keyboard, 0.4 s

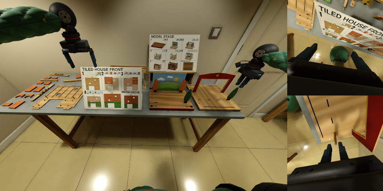R 657 372 544, 0 100 0, 3 0 100, 22. L -333 219 515, 0 100 0, 100 0 9, 110. Base. Camera 518, 0 65 76, 100 0 0

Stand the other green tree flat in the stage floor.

R> d1 f37 q1
